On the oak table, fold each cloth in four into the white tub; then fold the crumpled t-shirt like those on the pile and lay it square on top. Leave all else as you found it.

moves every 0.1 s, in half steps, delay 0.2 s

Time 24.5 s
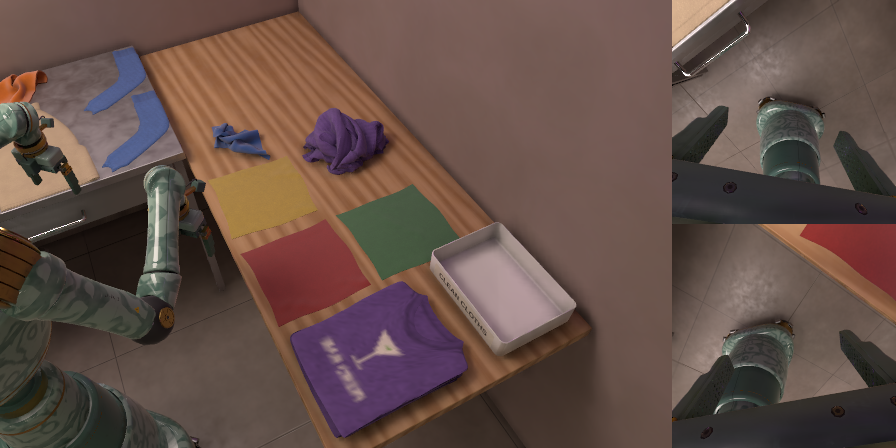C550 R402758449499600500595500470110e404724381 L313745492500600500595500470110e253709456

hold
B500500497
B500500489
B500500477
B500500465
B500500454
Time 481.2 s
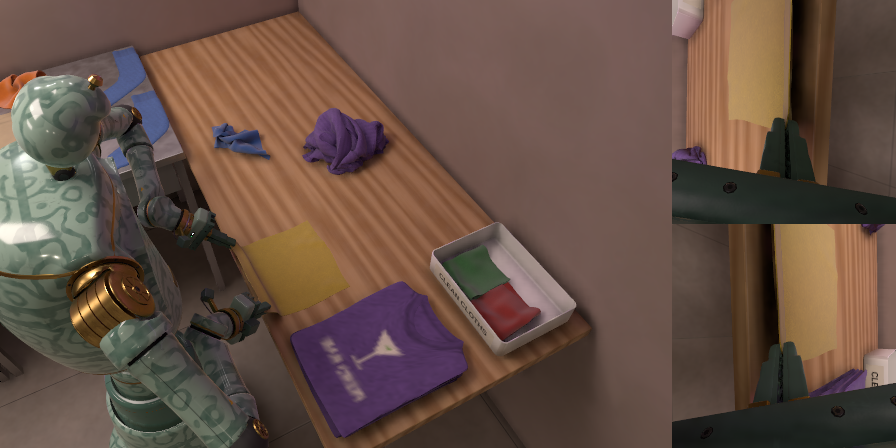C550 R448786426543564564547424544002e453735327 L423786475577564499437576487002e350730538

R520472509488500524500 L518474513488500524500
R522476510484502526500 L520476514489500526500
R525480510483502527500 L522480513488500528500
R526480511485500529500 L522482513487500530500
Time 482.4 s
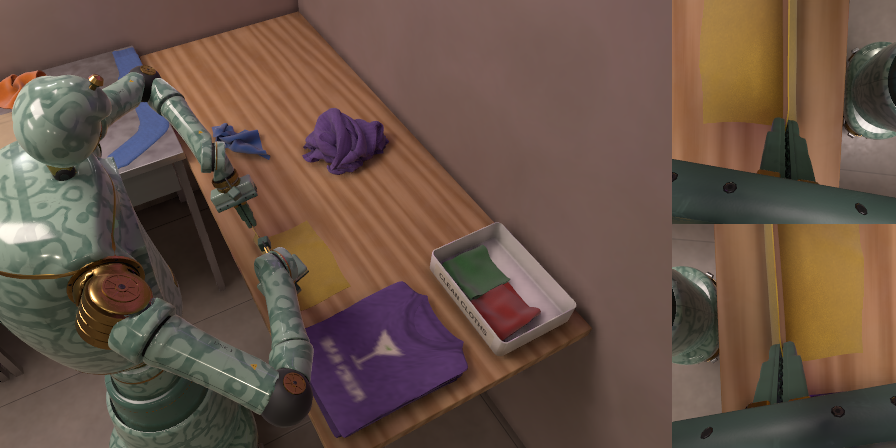C550 R462775433497591540576476560002e473716339 L437775482532591475407524471002e369706546

R530494513487500525500 L527496517487500525500
R530500513490500522500 L529502515490500522500
R530506513490500518500 L530506516493500517500
R532510513491500513500 L530510516492500514500
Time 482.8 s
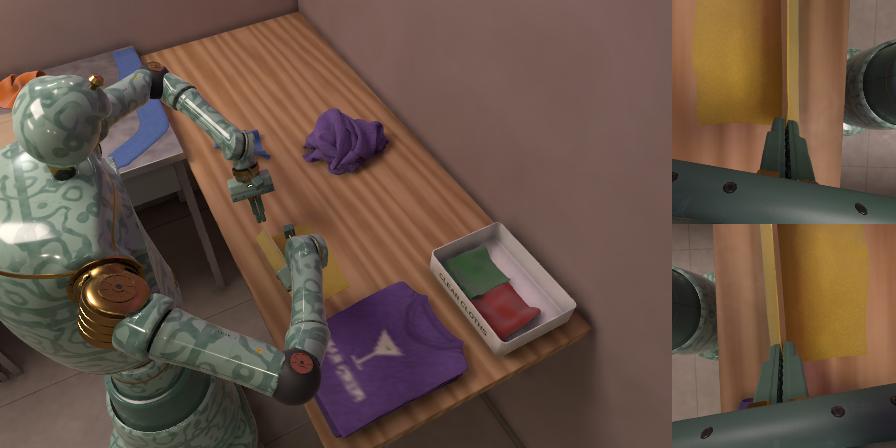C550 R468775436480593532579496561002e476712347 L443774486514593466405504470002e376702544

R532510513494500513500 L529512515492500514500
R530512513492500514500 L527512517494500515500
R528512512491500513500 L527512517495500514500e535502481
R528514512493500510500 L526514516496500509500
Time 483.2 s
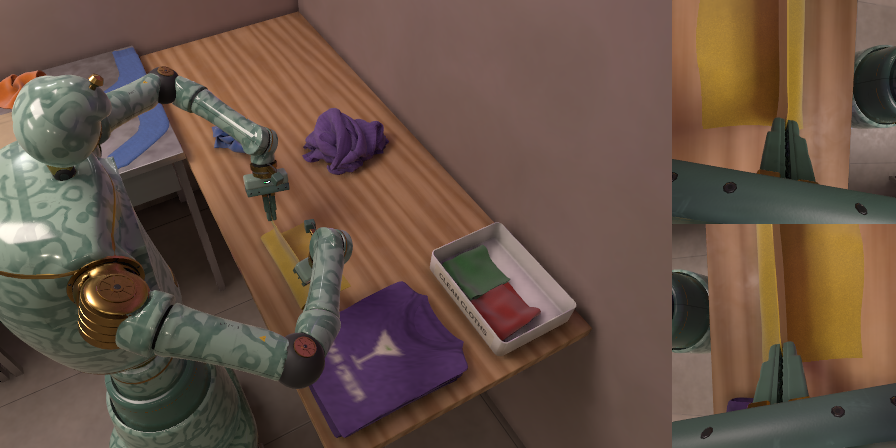C550 R475777440470592526578508562002e478713354 L449777488504592460405492471002e383704541

R525514510495500507500 L522516513497500508500
R523516509497500505500 L521516512498500506500
R523516509497500505500 L519516511498500506500
R522518510497502505500 L520516514498500506500
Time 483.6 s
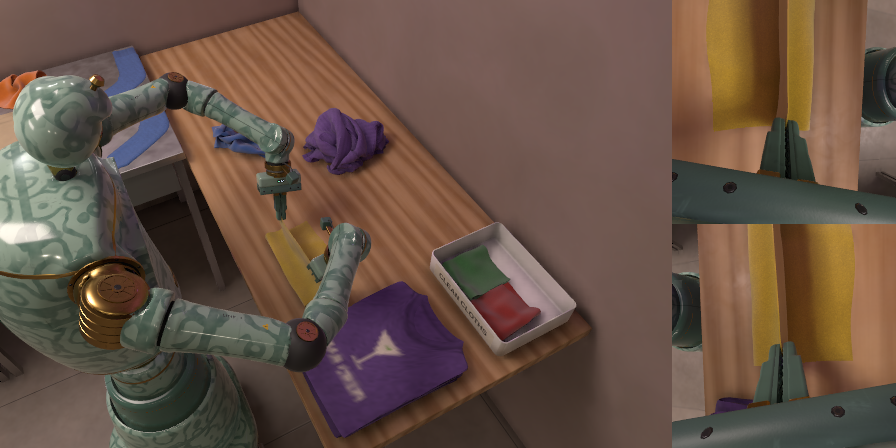C550 R480780442463590522577516561002e478714362 L454780491498590457406484471002e390705537

R522518510 L520518514499500504500
R523520509497500500500 L521520512500500503500
R523522509 L521524512
R523524509 L521526512
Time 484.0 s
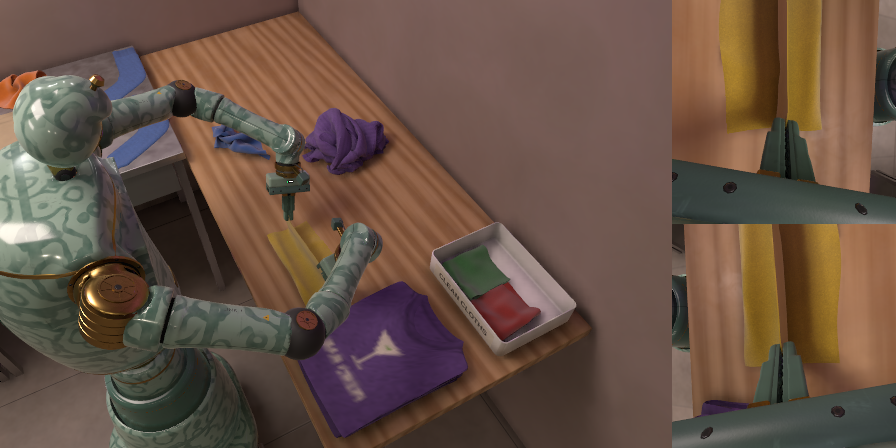C550 R485784445460589521577520560002e477716369 L459784494494589455406480471002e395708532

R521524508 L518524513
R514516505 L511516508
hold
hold
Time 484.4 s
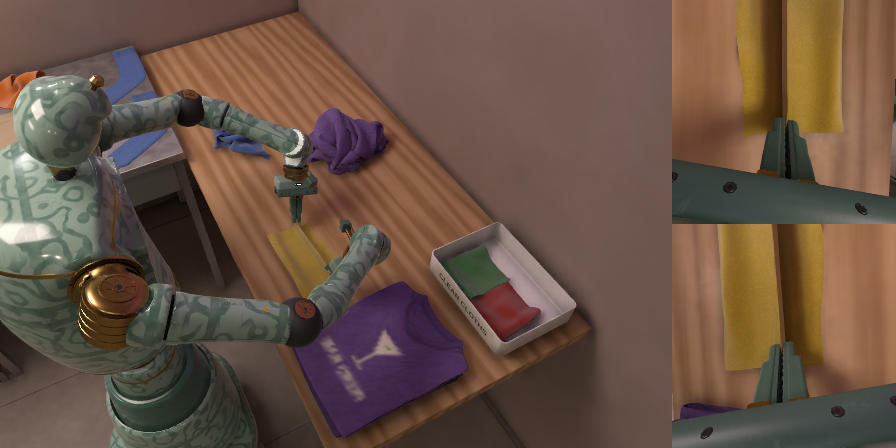C550 R489789447460589521577521561002e476718376 L463789496494589455406479472002e399712527

hold
hold
R503500500500500500518 L500500503500500500518
R506502499500500500528 L504502505500500500528
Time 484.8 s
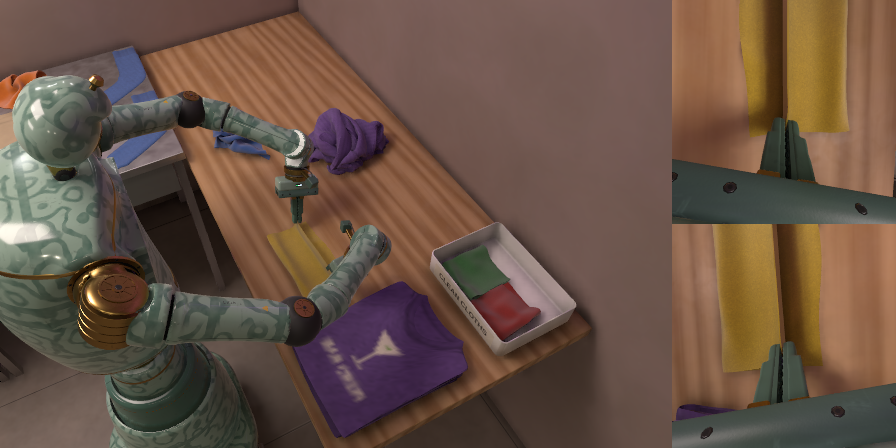C550 R490789447460589521577520561002e476718377 L463789496494589455406480471002e400712526

R508498503502500497500 L507498505502500497500
R509494504503500492510 L509494504505500493510
R509490504504500491500e506488492 L508492506506500492500
R509490504504500491505 L508490506504500491500
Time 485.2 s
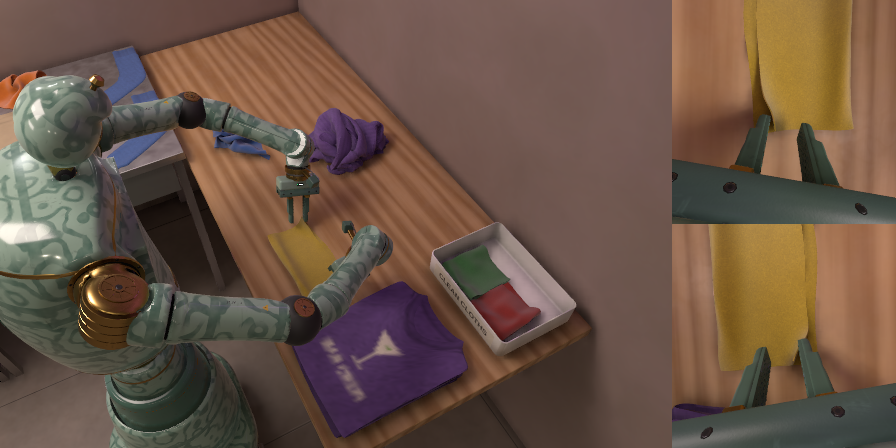C550 R491789447462590521577518561040e475719377 L464789497496590456406481471040e400713526

R509476504506500487500 L506476509506500487500
R505462503508500486505 L504462512509500484500
R500454503509500484500 L501454513509500484500
R500456503509500484500 L499456512508500486500e475468529
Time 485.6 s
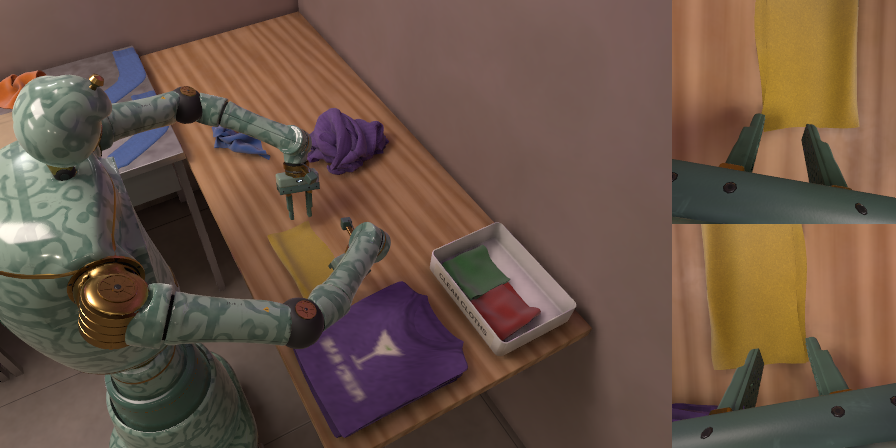C550 R493786448469592525578510561050e477716374 L466786498503592460405490470040e398710529

R502472501507500490500 L500472507504500491500e485478519
R500490500502500497500
hold
hold
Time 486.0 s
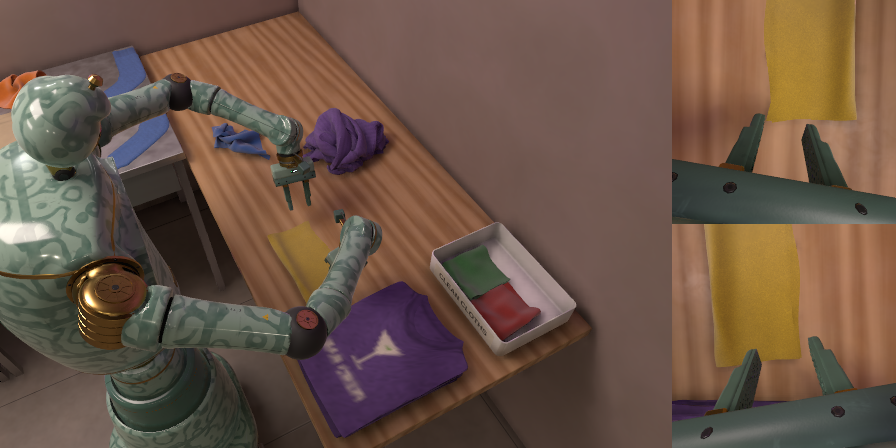C550 R493779449477593530579500561050e479713367 L466779500511593464405500470040e393705534

R491498506497488493508 L484486516501494496500
R482496512495478487515 L468476531499486492500
R479494517494472484500 L459470542498484489500
R479494517495472482508 L460470540498484489500
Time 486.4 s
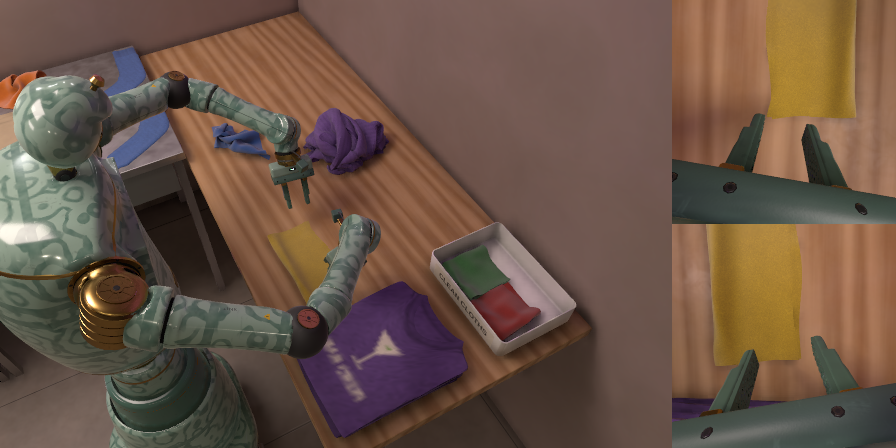C550 R493779450479594527575498566065e479713368 L465777503514593465406502467040e391704536

R480496515495472482500 L462470540499484492500
R480498515494472484507 L462470540499484492500
R480496515494472484500 L462470540497486490500
R479496517494472484504 L461472538497486490500
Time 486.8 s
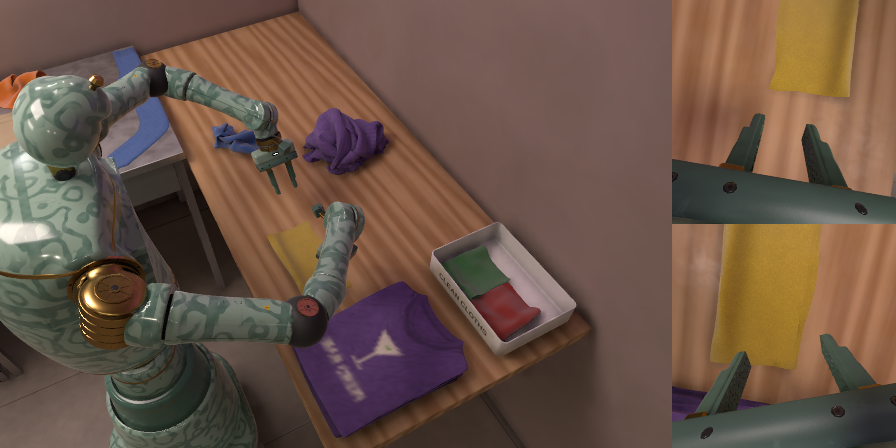C550 R488778453486597520559492580080e479711372 L456771512525591467411508456040e376701544

R480502515495470487500 L469480527500490493500
R482508512496470492503 L477488516501496496500
R483512510496468495500 L481492509501498496500
R482512512496468495504 L481494509
